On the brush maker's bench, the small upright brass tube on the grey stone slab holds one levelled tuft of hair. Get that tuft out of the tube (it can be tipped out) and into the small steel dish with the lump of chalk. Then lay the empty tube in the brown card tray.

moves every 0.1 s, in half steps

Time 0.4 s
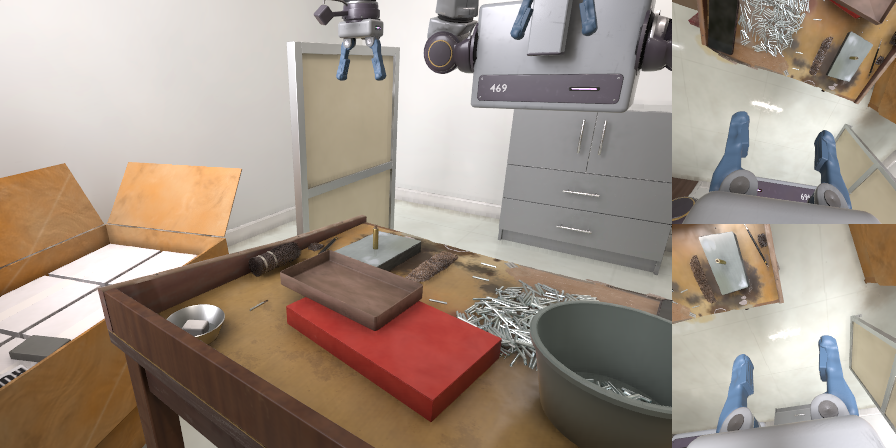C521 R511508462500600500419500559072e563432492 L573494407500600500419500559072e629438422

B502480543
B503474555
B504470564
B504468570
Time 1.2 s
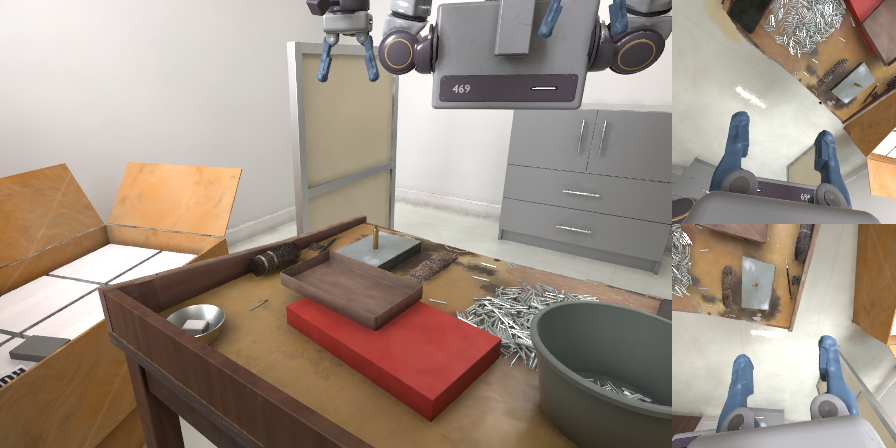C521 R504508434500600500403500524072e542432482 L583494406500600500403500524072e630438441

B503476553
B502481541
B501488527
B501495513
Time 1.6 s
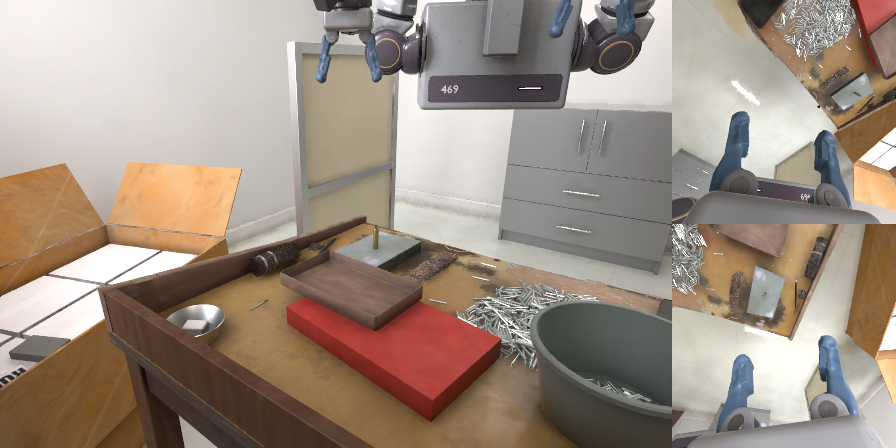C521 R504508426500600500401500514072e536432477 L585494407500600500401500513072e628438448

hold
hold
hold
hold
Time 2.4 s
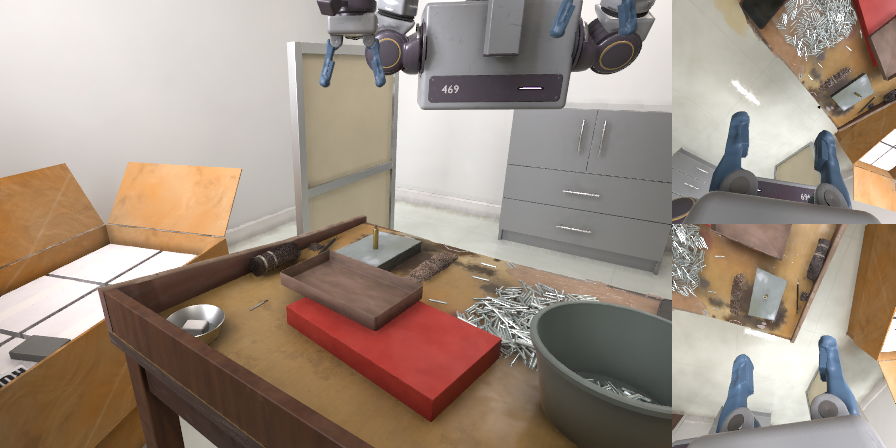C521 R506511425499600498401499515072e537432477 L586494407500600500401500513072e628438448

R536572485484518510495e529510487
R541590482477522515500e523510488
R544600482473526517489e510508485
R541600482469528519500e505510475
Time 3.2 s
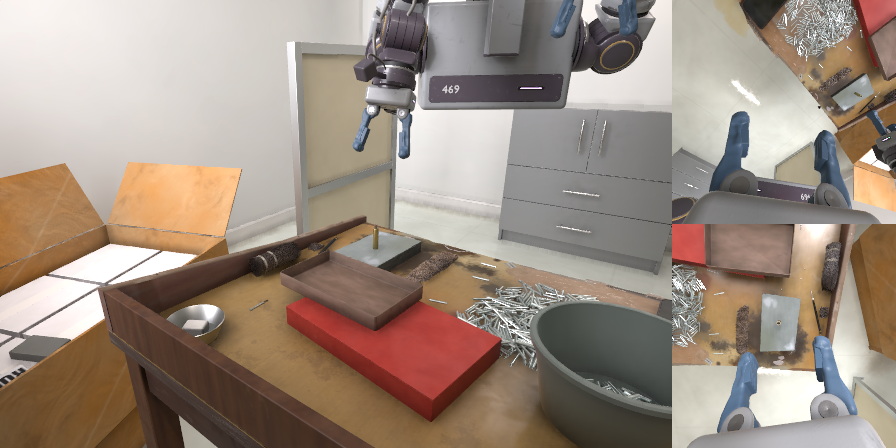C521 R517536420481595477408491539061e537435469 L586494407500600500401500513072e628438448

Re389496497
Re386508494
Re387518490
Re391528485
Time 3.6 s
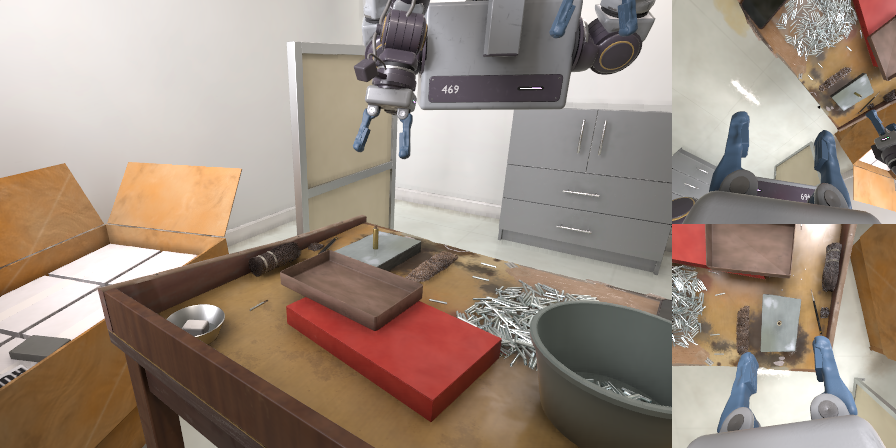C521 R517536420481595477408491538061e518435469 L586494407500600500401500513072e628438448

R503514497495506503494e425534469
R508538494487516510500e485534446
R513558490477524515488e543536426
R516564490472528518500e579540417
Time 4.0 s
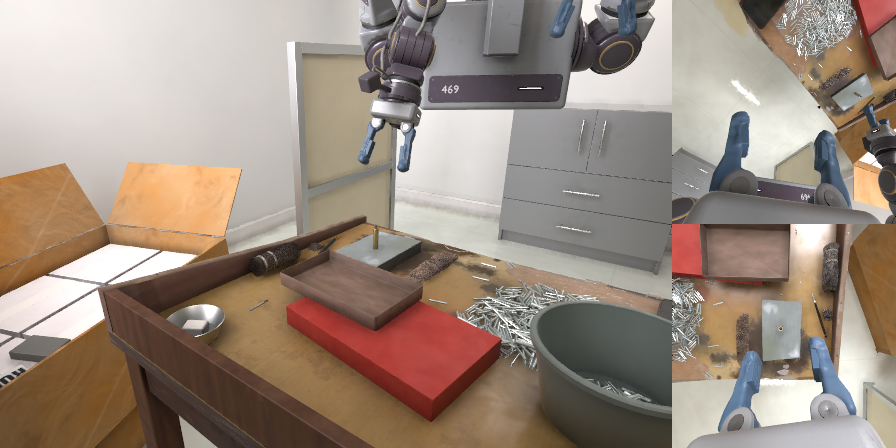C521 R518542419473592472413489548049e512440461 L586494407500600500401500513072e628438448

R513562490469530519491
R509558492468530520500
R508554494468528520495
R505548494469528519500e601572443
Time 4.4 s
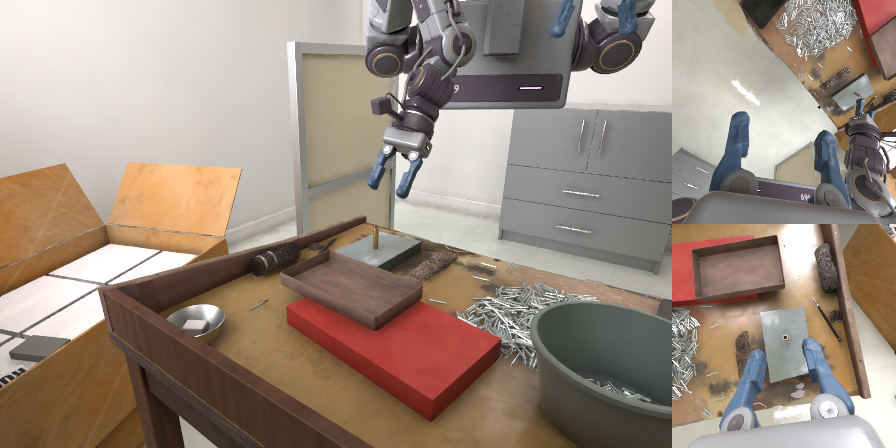C521 R519552417457582462424490564040e528449448 L586494407500600500401500513072e628438448

R504542495469528519500e583580449
R501536496469528519500e567586454
R500532497471528520500e557590459
R498528496471530520500e549592465
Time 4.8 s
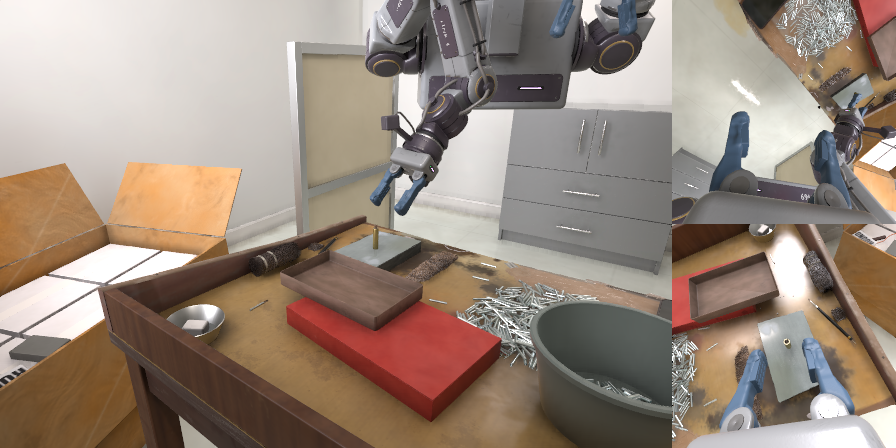C521 R519558417442570457436494577040e540462440 L586494407500600500401500513072e628438448

R498524499472526518497e544582474
R497518500477522515500e534566484
R497512500484514510500
hold
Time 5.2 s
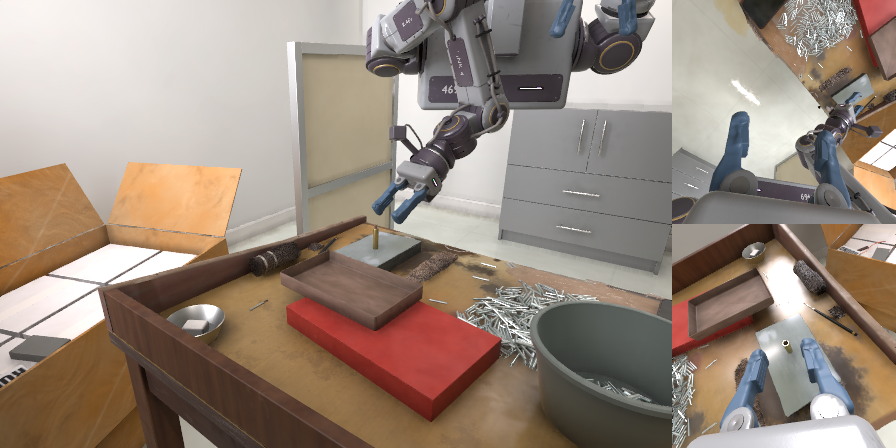C521 R519561417432560457446500584037e546474437 L586494407500600500401500513072e628438448

hold
hold
R500500500
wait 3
R494508498500500500497
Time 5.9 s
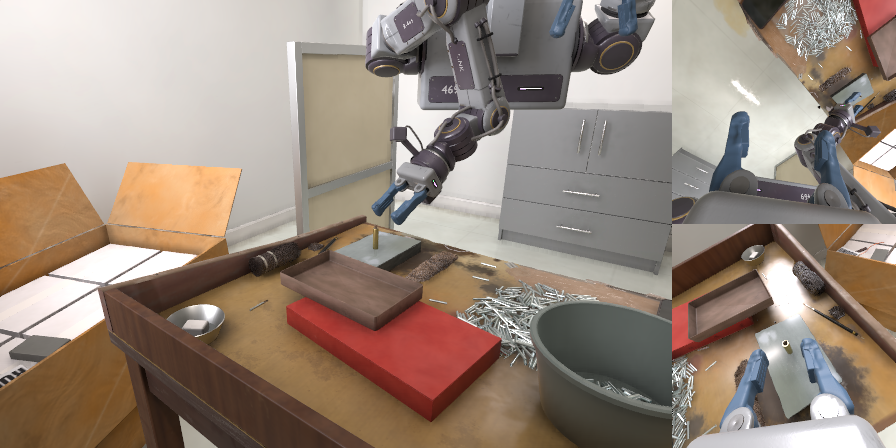C521 R519561416432559457447500585037e547475437 L586494407500600500401500513072e628438448

R491518495500500500494
R484528492
R482534490500500500494
R479536488
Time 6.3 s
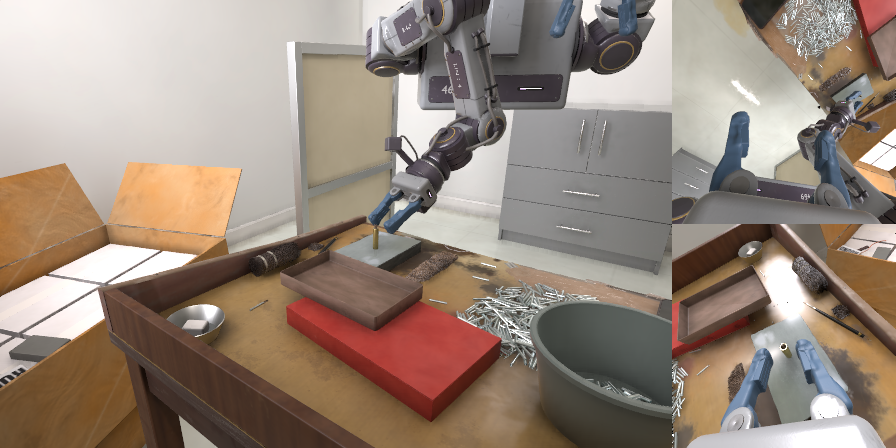C521 R516566415431559457447500585026e546479435 L586494407500600500401500513072e628438448

R479536488500500500497
R480530489
R484524492
R489514494
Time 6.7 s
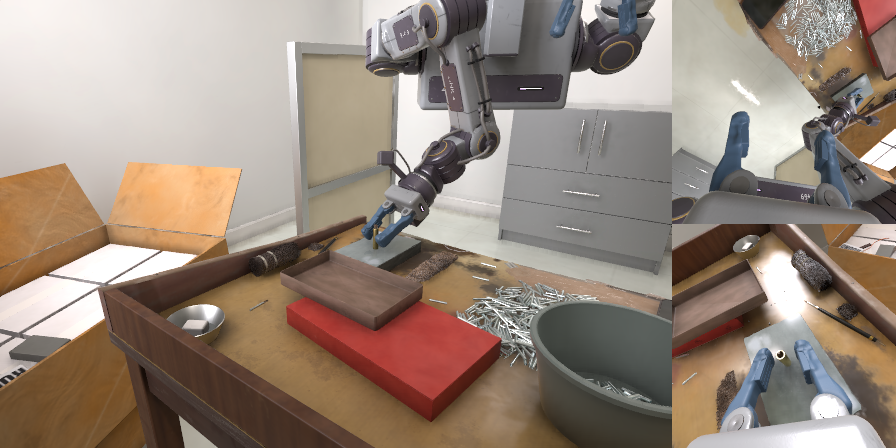C521 R513571413431559457447500585024e545483434 L586494407500600500401500513072e628438448

hold
hold
R500500500500500500476
hold
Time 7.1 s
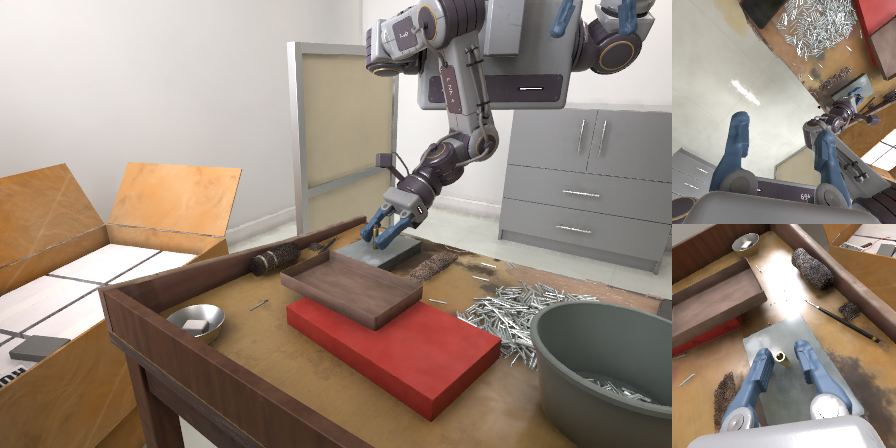C521 R513571413431559457447500585023e544484434 L586494407500600500401500513072e628438448

hold
hold
hold
hold
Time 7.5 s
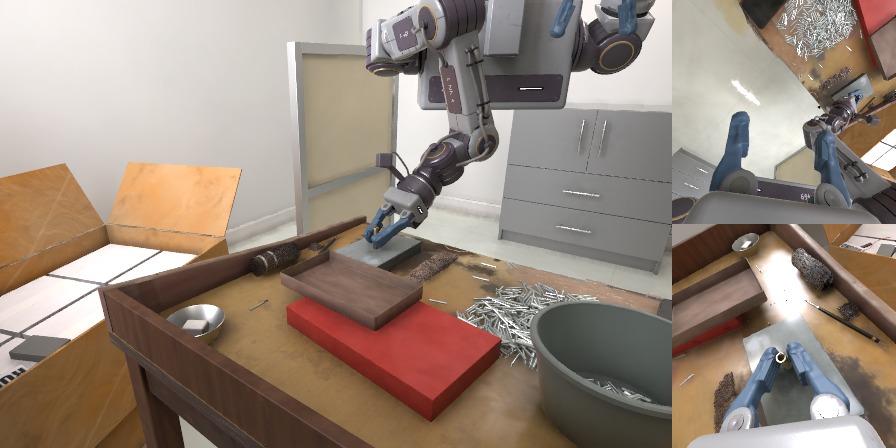C521 R513571413431559457447500585007e545484434 L586494407500600500401500513072e628438448

hold
hold
R500498500
R500490500
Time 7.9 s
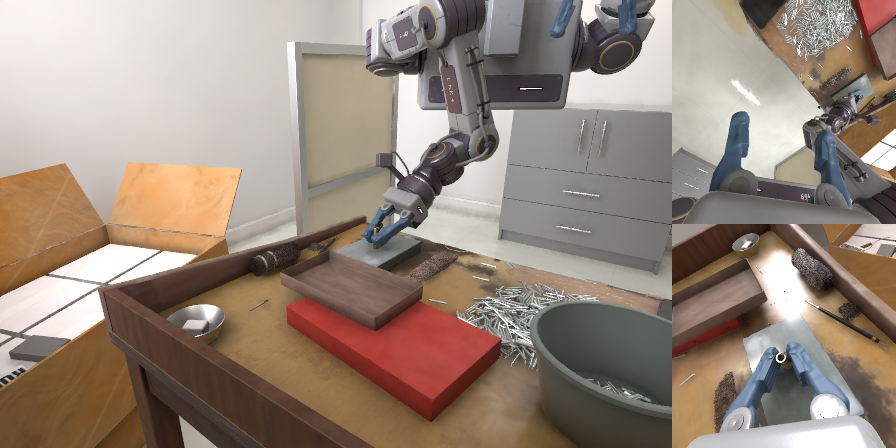C521 R513571413431559457447500585007e545484434 L586494407500600500401500513072e628438448

R500478500
R500462500
R500452500
R500450500
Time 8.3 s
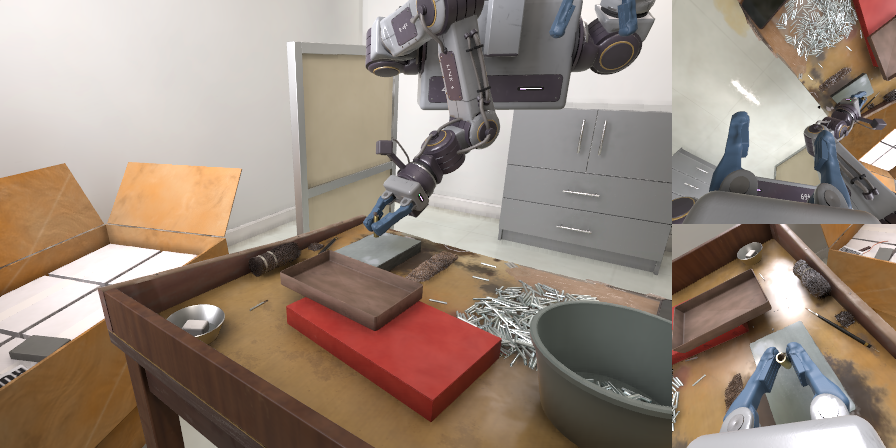C521 R513565413432559457447500585007e544479435 L586494407500600500401500513072e628438448

R500456500
R498470499500500500500
hold
R500494500
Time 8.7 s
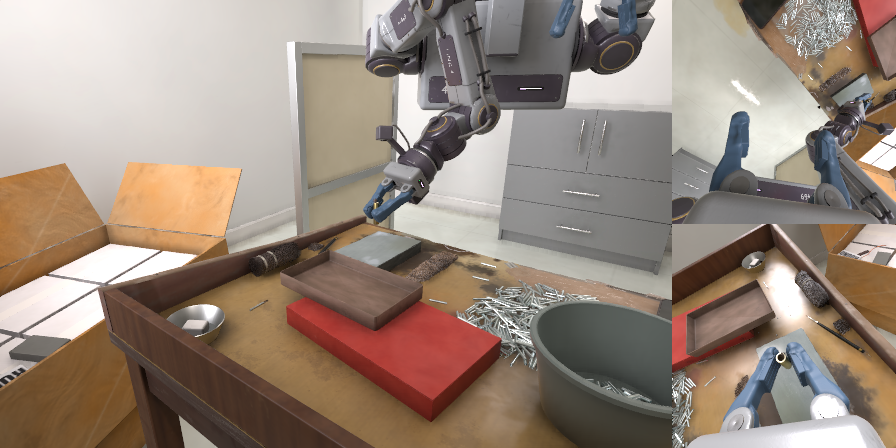C521 R513560413432559457447500585007e543473436 L586494407500600500401500513072e628438448

hold
hold
hold
R491498492494502498500
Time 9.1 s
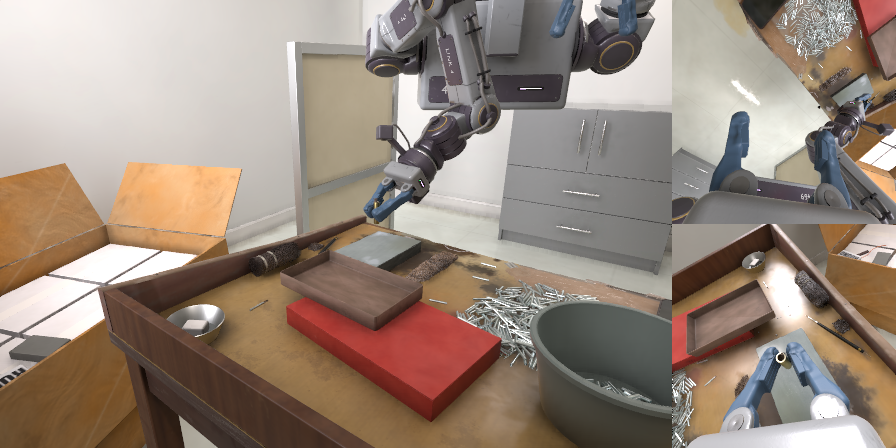C521 R513560413432559457447500585007e543473436 L586494407500600500401500513072e628438448

R481498482485506493500
R464496468475510490500
R452496455467512486500
R439494445461512484500
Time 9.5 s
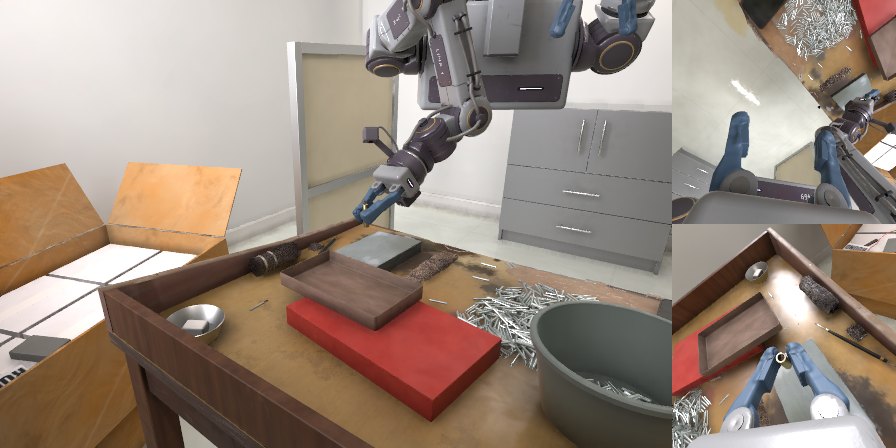C521 R507559407433557453452515586007e539473435 L586494407500600500401500513072e628438448

R432494438459512484500
R425494433457512483500
R422496431457512483500
R420498427457510483500
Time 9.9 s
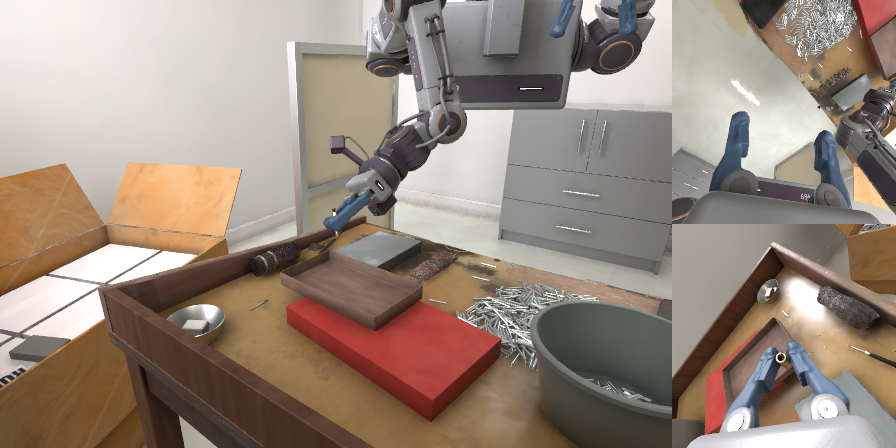C521 R495559396434551445461540583007e530474434 L586494407500600500401500513072e628438448

R417500424457510480500
R416502423457508480500
R415504424457508480500
R416506426457506480500
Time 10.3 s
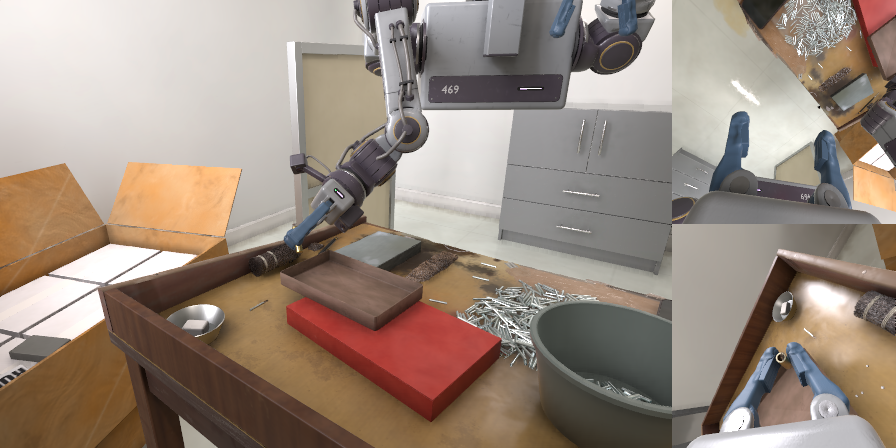C521 R481560383436543437471563572007e520478433 L586494407500600500401500513072e628438448

R419506428458506478500
R421506430458504478500
R424508432457502477500
R430512434458500476500
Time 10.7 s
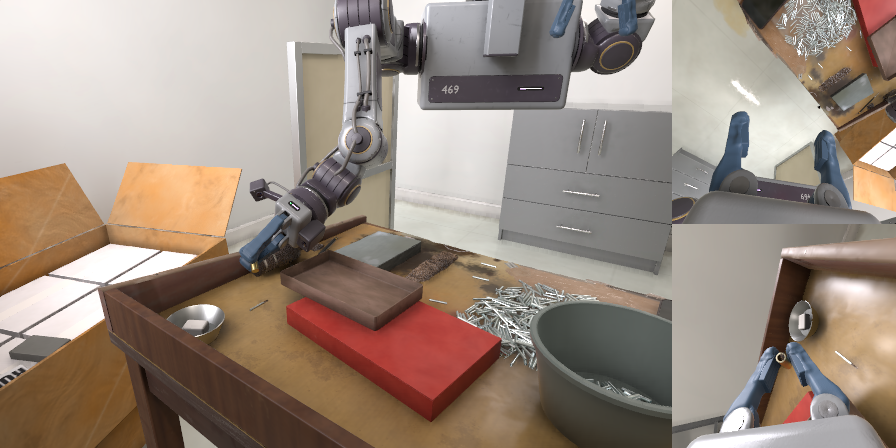C521 R468561371439535429483581555007e511485433 L586494407500600500401500513072e628438448

R434514438458500476500
R438516444461500475500
R444518449459498474500
R452520455462498474500
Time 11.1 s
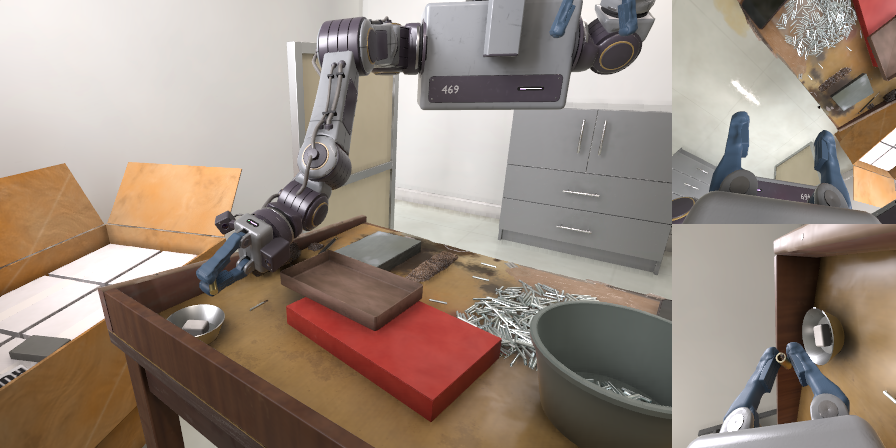C521 R459563363442527423494592538007e504495435 L586494407500600500401500513072e628438448

R459522461463496475500
R472518471471496479500
R481514482477496484500
hold
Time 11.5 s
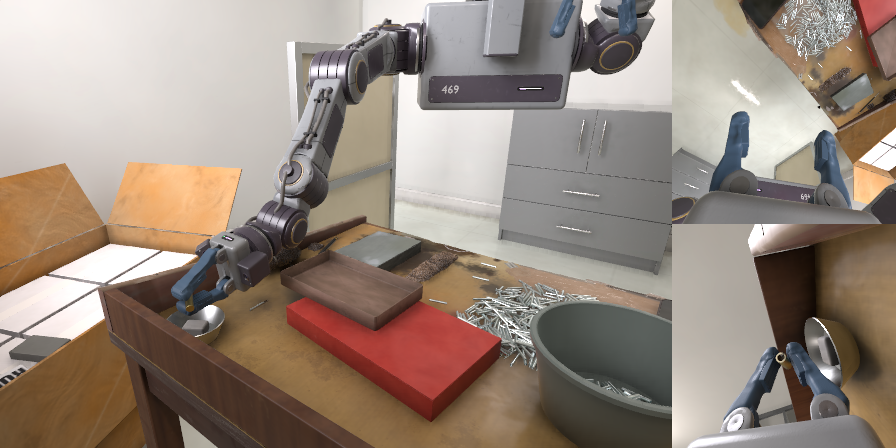C521 R453567357447520418506598520007e500507437 L586494407500600500401500513072e628438448

hold
hold
hold
R500500500490504484500
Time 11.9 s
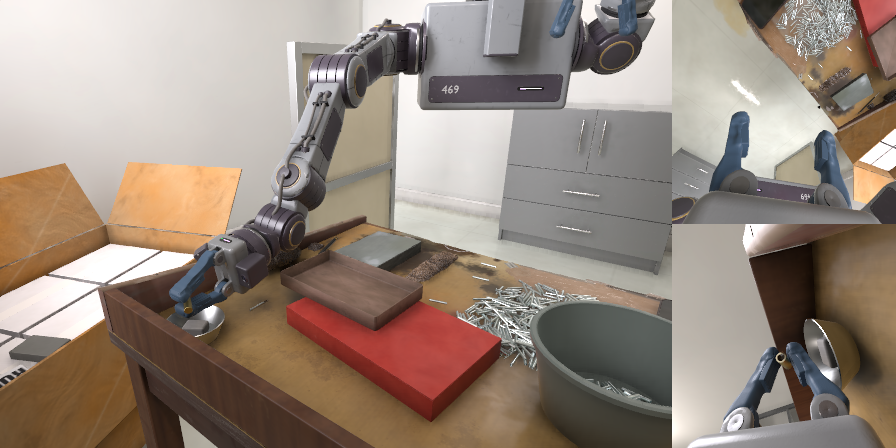C521 R453567357447519417507598518007e500508438 L586494407500600500401500513072e628438448

R500500500480508468500
R500500500465512448500
R500500500457516436500
R500502500450518425500
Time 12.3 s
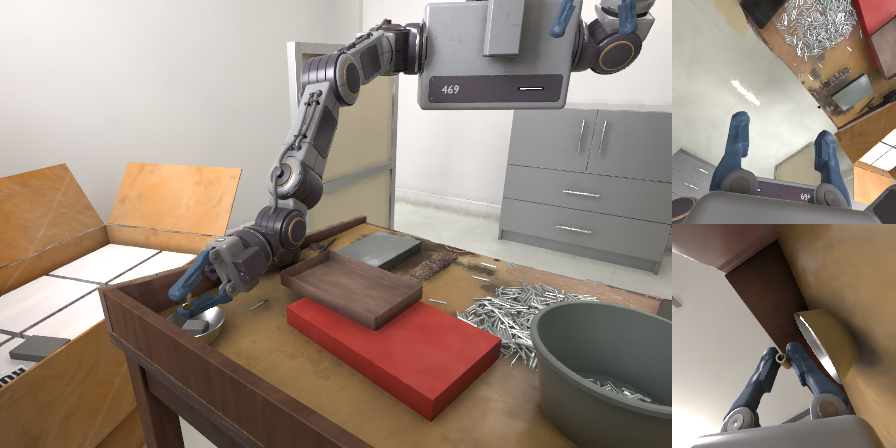C521 R453567357447519418537593497007e497508439 L586494407500600500401500513072e628438448

R500500500446518417500
R498500499443518415500
R498498499443518415500e478508518
R498498499447518420500
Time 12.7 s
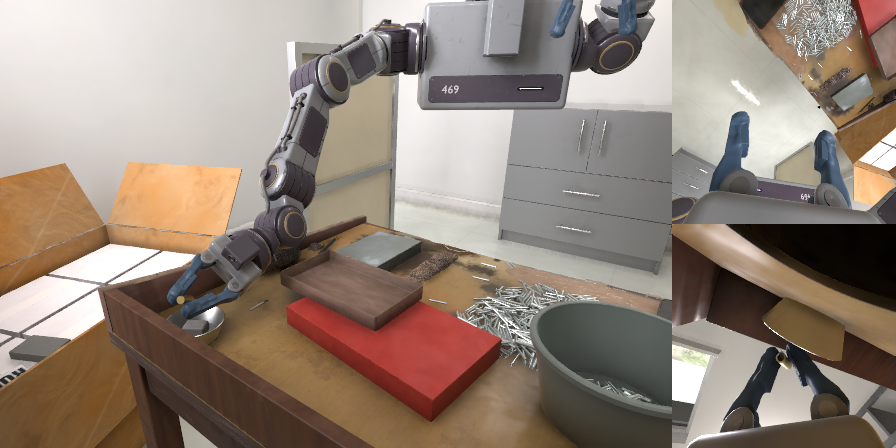C521 R453567357447519417573559466007e492510443 L586494407500600500401500513072e628438448

R500500500452516427500
R500500500460514439500
R500500500468510451500
R499500502480506471500
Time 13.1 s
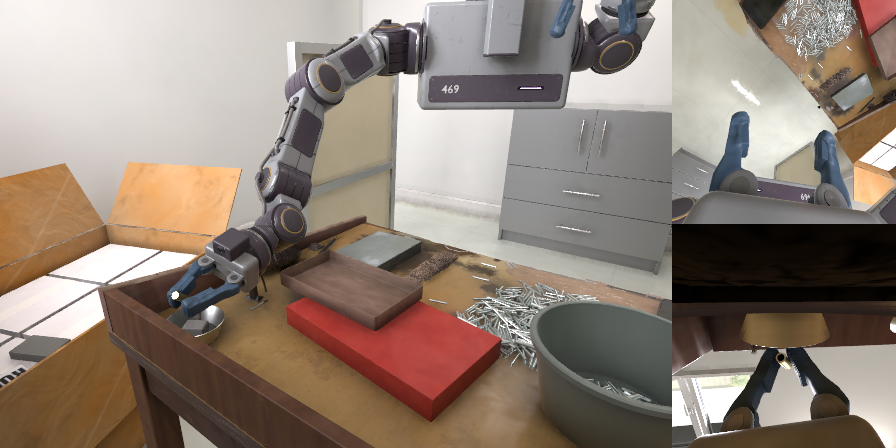C521 R453567357447519417584525452007e490511445 L586494407500600500401500513072e628438448

R500500500
hold
hold
R504496501507500495500
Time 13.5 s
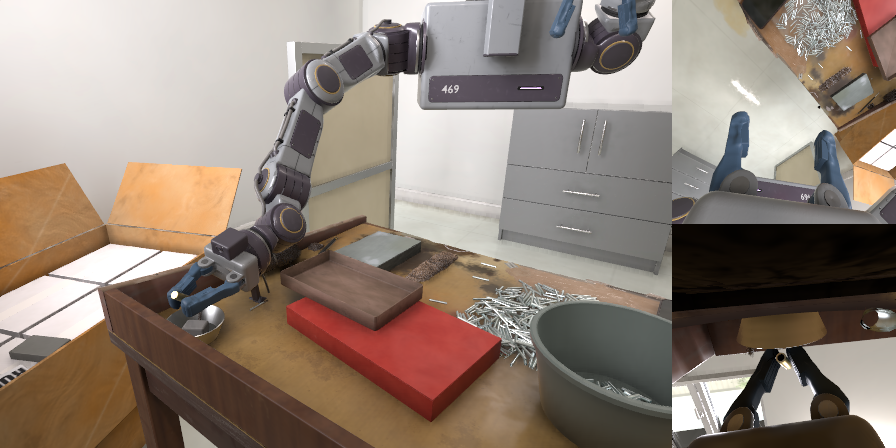C521 R453567357447519417585517450007e489512446 L586494407500600500401500513072e628438448

R510492503515498491500
R522486508526496485500
R537482512531494481500
R553482518536492478500
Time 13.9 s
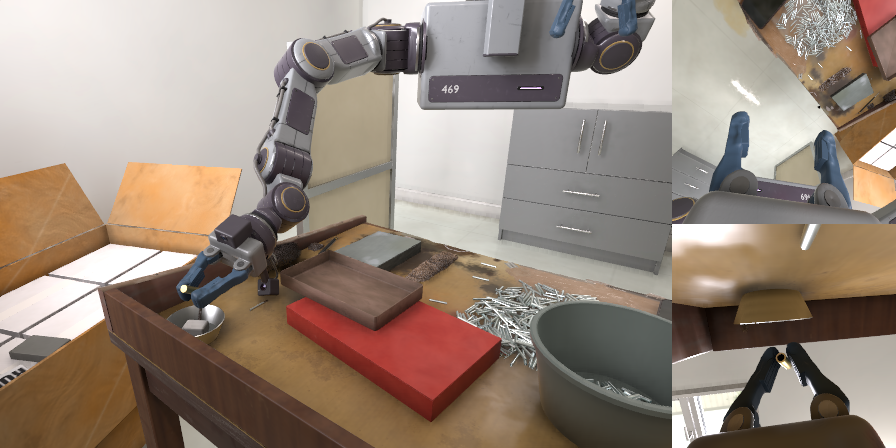C521 R456565358450531419587517453007e485504447 L586494407500600500401500513072e628438448

R566482521540492476500
R576482524540492476500
R582484526540492476500
R587486530540492476500
